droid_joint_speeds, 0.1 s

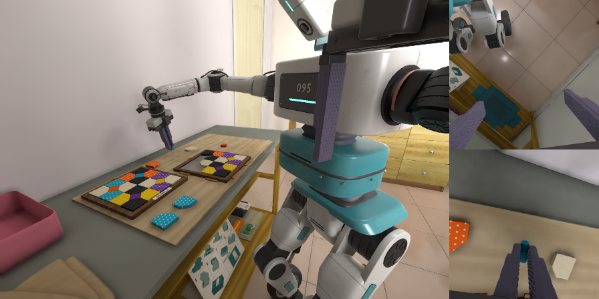R joints 103 66 -112 74 -93 95 52, 437 -556 869, -20 -20 -96, -69 -67 28, 13. L joints 123 67 -84 118 120 -114 58, 321 300 1081, 0 0 -100, 0 100 0, 128. Torso joints 305. Base. Camera 534 411 1180, -35 -87 -34, -92 38 -4

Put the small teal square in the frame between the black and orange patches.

[0.00, 0.24, 0.05, 0.62, 0.25, 0.44, 1.54, 0.93, -0.01, -0.01, -0.01, -0.01, -0.01, 0.00, -0.01, 0.00, 0.000, 0.000, 0.000, 0.00]
